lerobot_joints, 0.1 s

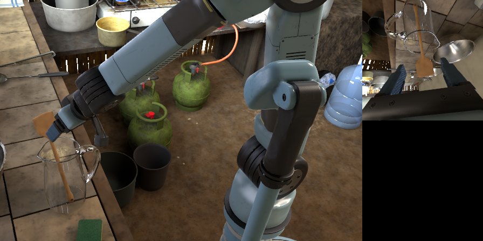R joints -94 5 -28 131 -52 25 84, 435 450 1025, 52 26 -82, -45 89 0, 77. Camera -364 591 1709, 67 -40 -63, -43 -90 10
{"j1.pos": -94.1, "j2.pos": 5.1, "j3.pos": -27.6, "j4.pos": 130.8, "j5.pos": -51.7, "j6.pos": 25.4, "j7.pos": 84.3, "grip.pos": 82}

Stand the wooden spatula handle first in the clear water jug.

{"j1.pos": -94.0, "j2.pos": 3.5, "j3.pos": -26.8, "j4.pos": 130.1, "j5.pos": -49.6, "j6.pos": 27.6, "j7.pos": 81.8, "grip.pos": 100}
